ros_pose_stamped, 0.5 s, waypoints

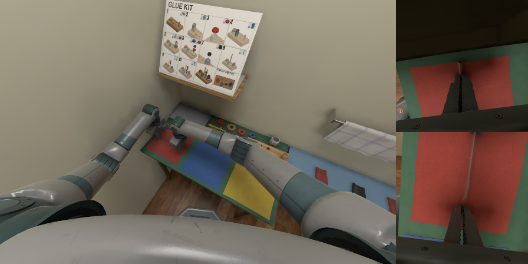R 548 169 15, 4 8 -100, 92 -39 0, 6. L 616 323 14, 2 4 -100, 92 -39 0, 2. Base. Head 6 54. Camera 128 9 799, 58 6 -81, 10 -100 0
right_pose: {position: {x: 0.5475, y: 0.1688, z: 0.0145}, orientation: {x: -0.833, y: -0.552, z: -0.039, w: 0.023}}
right_gripper: {position: 0.0056}
left_pose: {position: {x: 0.6157, y: 0.3227, z: 0.0139}, orientation: {x: -0.833, y: -0.553, z: -0.020, w: 0.013}}
left_gripper: {position: 0.0025}
base: {forward: 0.0000, left: 0.0000, turn_left: 0.000}
head: {pan: 0.099, tilt: 0.947}

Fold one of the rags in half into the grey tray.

right_pose: {position: {x: 0.5468, y: 0.1675, z: 0.0124}, orientation: {x: -0.833, y: -0.552, z: -0.035, w: 0.025}}
right_gripper: {position: 0.0006}
left_pose: {position: {x: 0.6157, y: 0.3235, z: 0.0125}, orientation: {x: -0.833, y: -0.553, z: -0.021, w: 0.014}}
left_gripper: {position: 0.0049}
base: {forward: 0.0000, left: 0.0001, turn_left: 0.000}
